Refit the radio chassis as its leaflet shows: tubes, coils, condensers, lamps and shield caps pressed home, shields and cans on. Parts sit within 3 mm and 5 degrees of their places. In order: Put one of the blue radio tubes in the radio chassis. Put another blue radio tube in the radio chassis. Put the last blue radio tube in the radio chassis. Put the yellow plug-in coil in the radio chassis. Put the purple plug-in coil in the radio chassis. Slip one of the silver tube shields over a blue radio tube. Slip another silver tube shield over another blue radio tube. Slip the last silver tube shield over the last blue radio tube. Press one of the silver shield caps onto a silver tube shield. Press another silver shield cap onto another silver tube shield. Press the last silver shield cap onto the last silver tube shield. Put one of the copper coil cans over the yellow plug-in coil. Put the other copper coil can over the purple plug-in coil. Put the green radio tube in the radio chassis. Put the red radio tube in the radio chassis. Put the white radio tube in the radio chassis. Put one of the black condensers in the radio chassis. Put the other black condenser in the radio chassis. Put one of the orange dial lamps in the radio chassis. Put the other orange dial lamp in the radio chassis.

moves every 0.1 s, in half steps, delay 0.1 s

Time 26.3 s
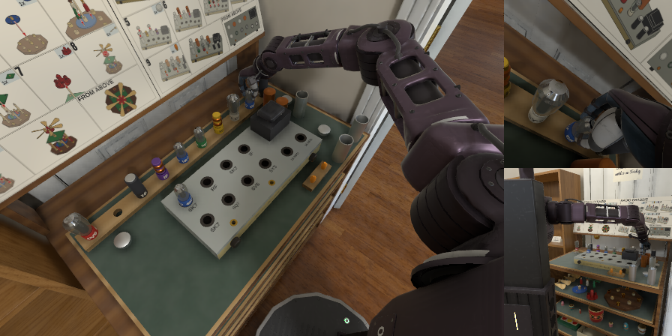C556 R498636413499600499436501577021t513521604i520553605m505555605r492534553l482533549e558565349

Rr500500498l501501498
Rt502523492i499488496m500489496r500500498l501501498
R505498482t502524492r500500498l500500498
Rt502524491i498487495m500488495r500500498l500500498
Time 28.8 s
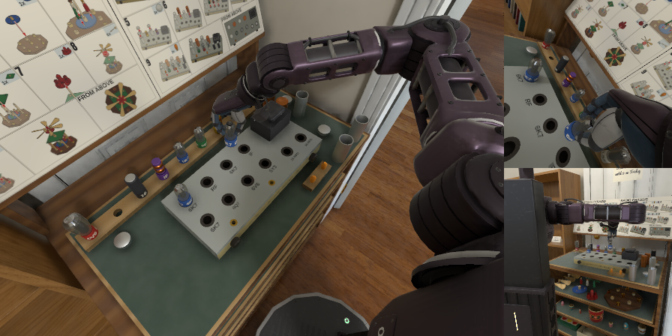C556 R486617352500600501403500522020t513522604i521553605m506555605r491536547l482535543e572562347

R485536465498492499500
R491520479
R498508487
hold
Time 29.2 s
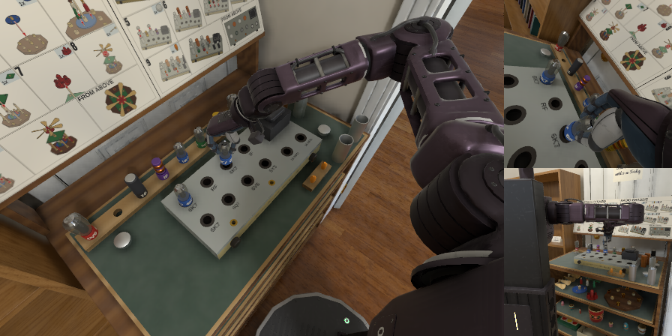C556 R483623347500600500402500518020t513522604i521553605m506555605r491536547l482535543e569563348

hold
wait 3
R498506492
hold
hold
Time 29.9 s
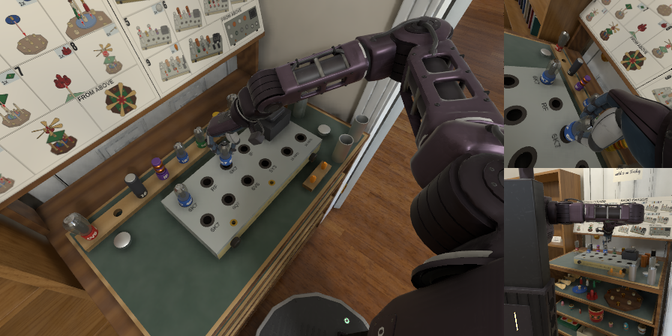C556 R483623347500600500402500518020t513522604i521553605m506555605r491536547l482535543e569563348

R499502493
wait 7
R499506493
R498510492
R498514492
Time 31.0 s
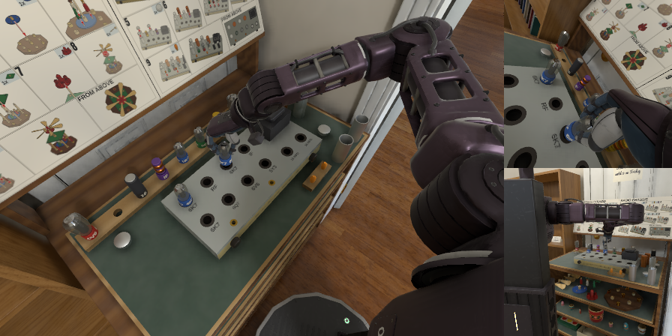C556 R483624347500600500402500518020t513522604i521553605m506555605r491536547l482535543e569563348

R500516491
R500518491
R500520491
R498522492
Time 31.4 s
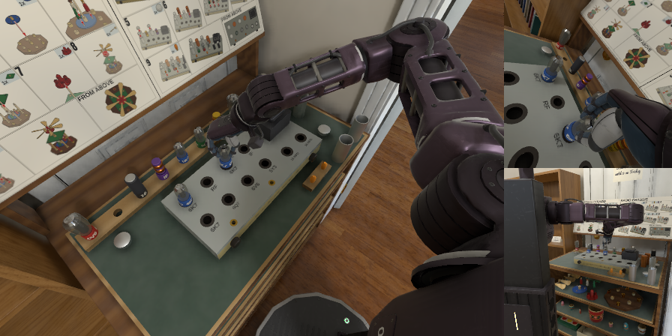C556 R483627347500600500402500518020t513522604i521553605m506555605r491536547l482535543e568563348

R499524493
R500524491
R499526493
R498526495
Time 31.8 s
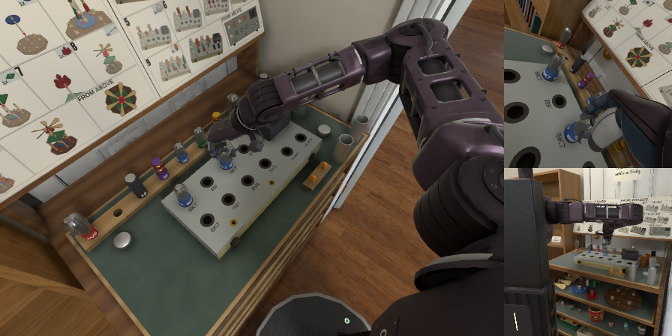C556 R483628347499600500402499518019t513522604i520552605m506555604r491536547l482535543e568563348

R499526493
hold
R499524493
R501508494
R501494494
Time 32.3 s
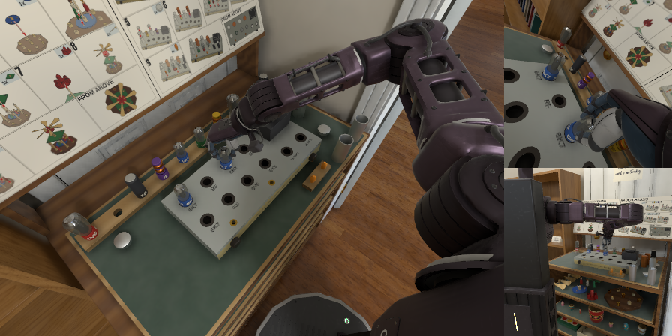C556 R483628347499600500402499518020t513522604i520553605m506555604r491536547l482535543e568563348

R499492493
hold
hold
hold
Rt501517495i498491497m499492497
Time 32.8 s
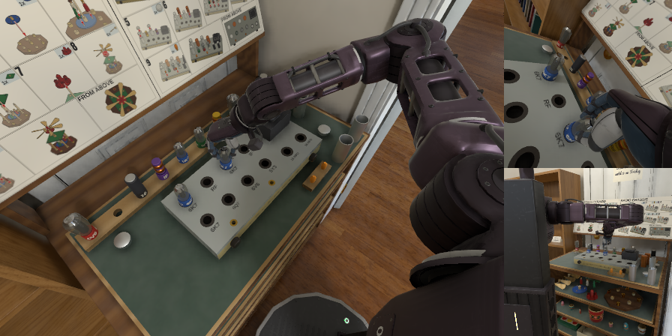C556 R483627347500600499402500518020t514521604i521553605m506555605r491536547l482535543e568563348

R499498493t501500500i500499500m500499500
Rt500498500i500502500m500502500
Rt500497500i500504500m500504500
Rt499492500i500512500m500510500r500500501l500500501
Rm500508500r500499504l501498502
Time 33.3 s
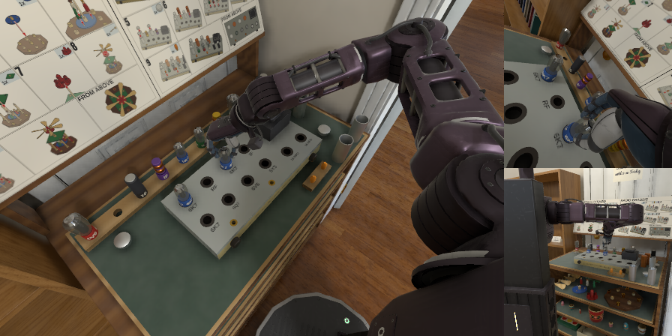C556 R483627347500600500402500518031t514516604i521559606m506560605r491536547l482535543e568563348

Rt499496500i499507500r500499503l500498504
Rt499500500m499501500r500499505l500499503
Ri499500500
Rt500501500r500499504l501500501
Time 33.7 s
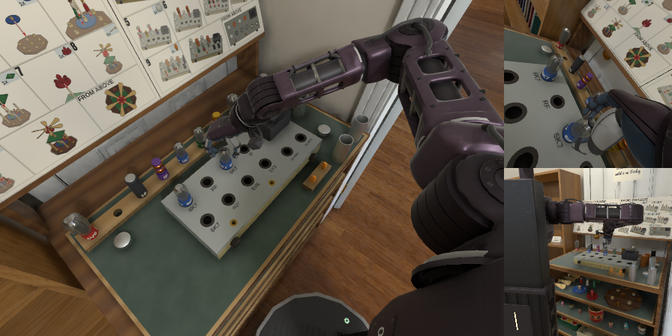C556 R483627347500600500402500518040t513513605i520566606m505565605r491534553l482533547e568563348

R500496491l501500501
R500480491l500500501
R492462493501498498500l500500501
R477446496501496498500l500500501
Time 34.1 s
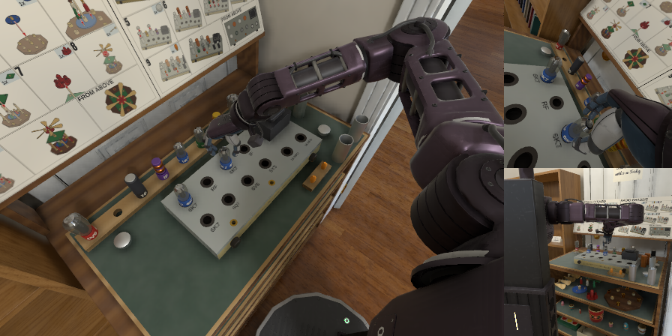C556 R483622347500600500402500518040t513513604i520565606m505565605r491534555l482533548e569563348

R452456504498492499500l500500501
R428480515498488499500l500500501
R411506524500486500500l501500501
R408524527500484500500l501500501
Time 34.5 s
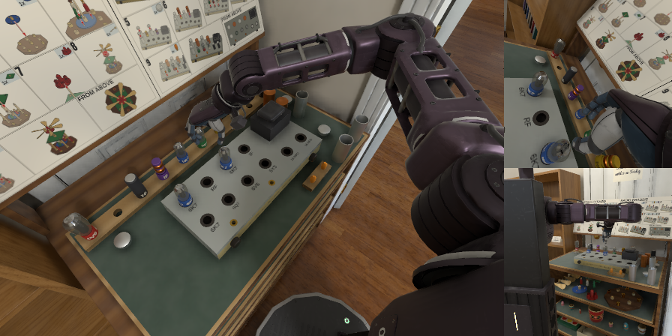C556 R470617351500600499401501511040t513513605i520565606m505565605r491534555l482533549e557562349

R416532524500484500500e422508496
R429532521502488501500e429508493
R446528516502492501500e446512491
R461522508502496501500e464520491
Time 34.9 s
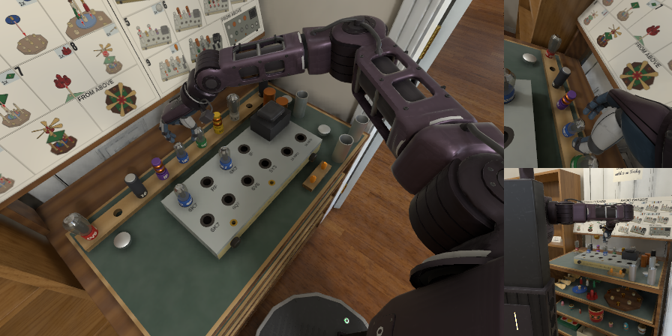C556 R454623357501600499400501502040t513513605i520565606m505565605r491534555l482533550e541563347

R477516504502498501500e478518495
R492508498
hold
hold
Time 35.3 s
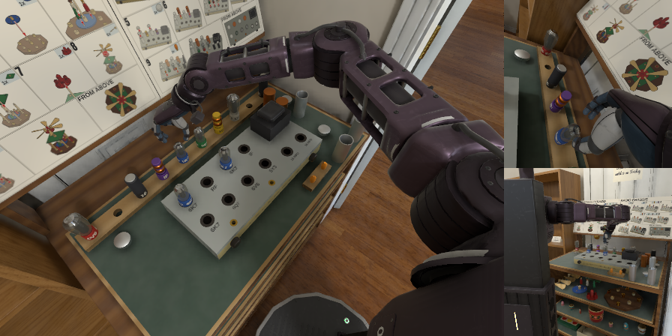C556 R451625358500600499400500501040t513513605i520565606m505565605r491534555l482533550e537564347

hold
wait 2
R505500491
hold
R504498493
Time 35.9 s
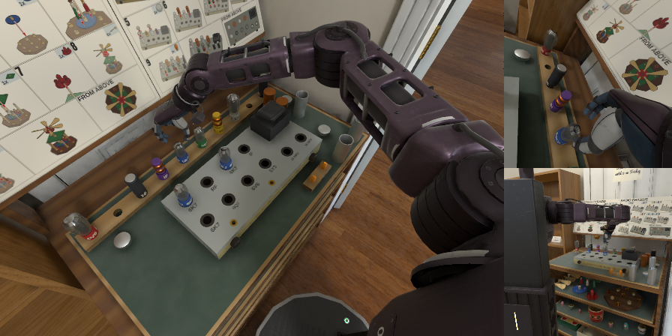C556 R451625358500600500400500501040t513513605i520565606m505565605r491534555l482533550e537564347

hold
hold
hold
R503502490
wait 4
R503526490
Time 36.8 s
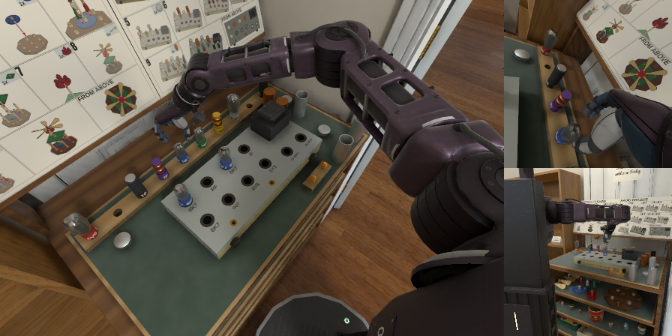C556 R451625358500600500400500501040t513513605i520565606m505565605r491534555l482533550e537564347

R504552489
R503562490
R503548490
R503528490
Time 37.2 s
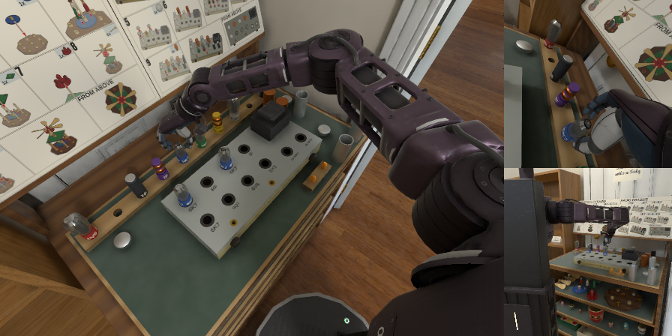C556 R451635358500600499400500501040t513513605i520565606m505565605r491534555l482533550e535568346

hold
hold
hold
Rt500505500i500494500m500495500
hold
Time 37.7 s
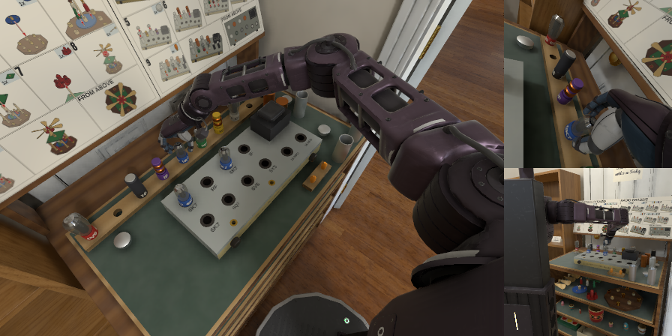C556 R451636358500600500400500501038t513514605i520564606m505564605r491534555l482533550e535569346

R504500489t500505500i500494500m500495500
Rt500504500i500493500m500495500
R503500490t500504500i500494500m500495500
Rt500504500i500493499m500495500
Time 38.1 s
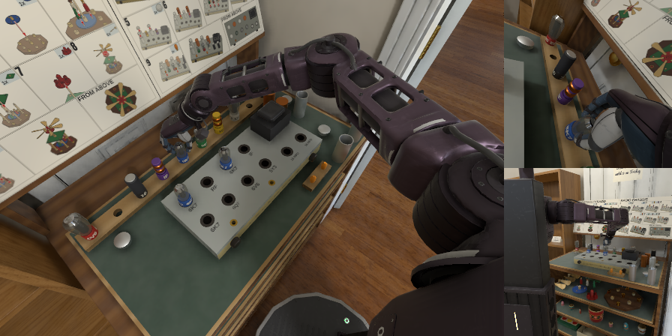C556 R451636358500600500400500501025t513519605i520556606m505557605r491534555l482533550e535569346

Rt500499500i500498499m500495500
Rt500507499i500495499m500498499
Rt502521494i499490497m500493497r500500498l500500499
Rt503532488i498485495m500489494l500500498
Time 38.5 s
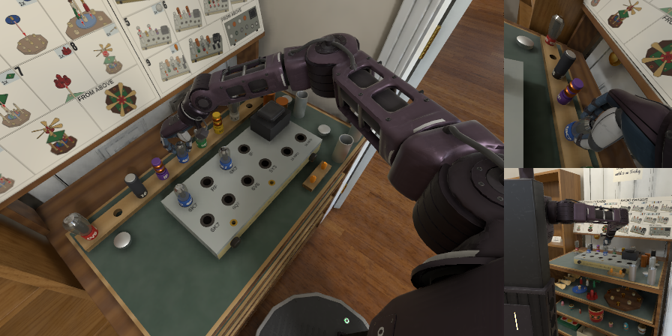C556 R451636358500600500400500501022t513520605i520554606m505555605r491534555l482533549e535569346

Rt503529488m499488494r500500497l501500498
R503500490t503529489i497484494m499486494l501500498
Rt503528489r500500498l501500498
R504502489i497483494r500500498l500500498
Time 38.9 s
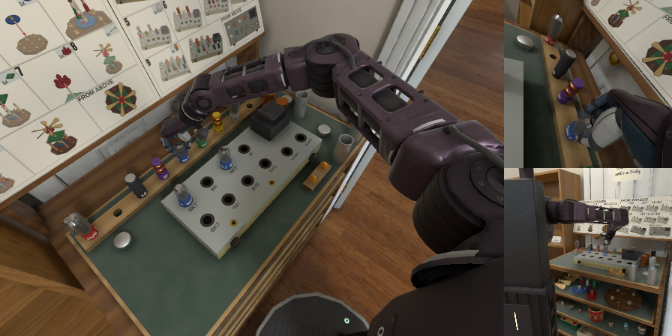C556 R451636358500600500400500501020t513522604i520554606m504555605r492534552l483533547e535569346

R504494489
R504478489r500500498l500500498
R505460478500494500500
R510448460501486498500r500501498l500501498
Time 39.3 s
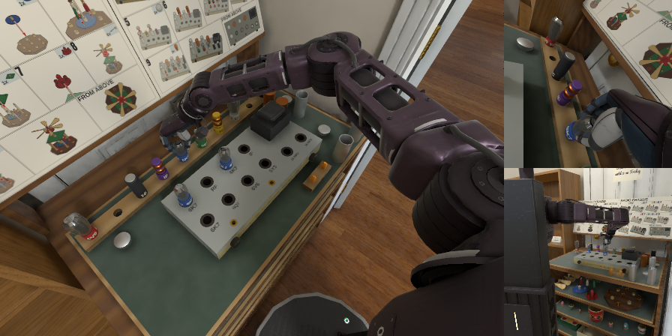C556 R452633357500600500400500500020t513522604i521553606m504555605r492533550l482533545e537567346

R521444441501476498500
R531446431500468500500t504530488m500486494r500501498
R542456427498464499500t504533486i496482493m500484493l500501499
R547468432498462499500t504533485r500501499
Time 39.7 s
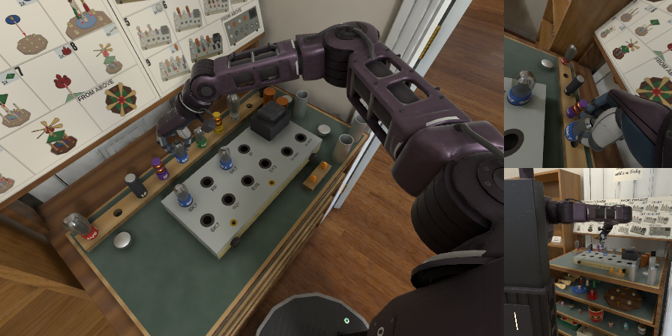C556 R457622346499600500402499479020t513522604i520553606m505555605r492534548l482534543e543564348

R547476435499462497500
R547480435499462497500r500501499
R543484435498464499500
R539488430498462499500
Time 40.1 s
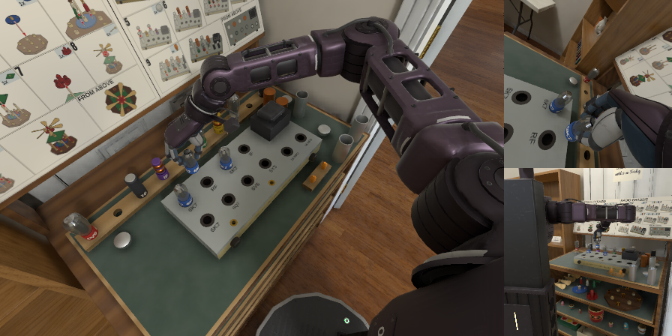C556 R466617334499600500411500455020t513522604i519554606m505555605r492536547l482535543e550563349

R534496425498462499500e523496504
R533508420499462497500
R526520419501466498500
R520530418501468498500
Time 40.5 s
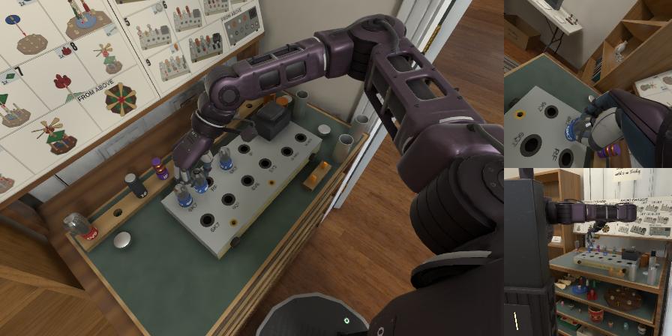C556 R473618319499600500425500434020t513522604i519554606m505555605r492536547l482535543e550563349

R512532429498474499500
R507528447498484499500
R503518465499492497500
R502510480501496498500
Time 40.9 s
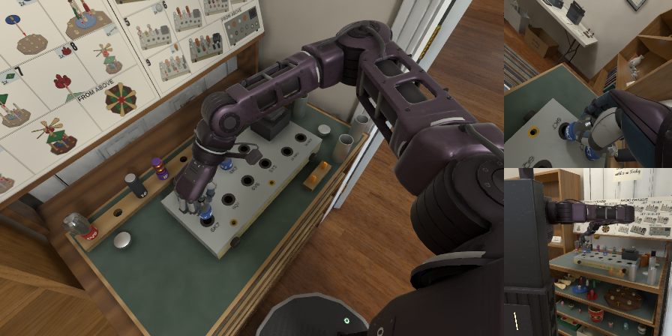C556 R475623309500600500435500424020t513522604i519554606m505555605r492536547l482535543e546565348

hold
hold
hold
hold
hold
hold
R499502493
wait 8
R501504494499500497500
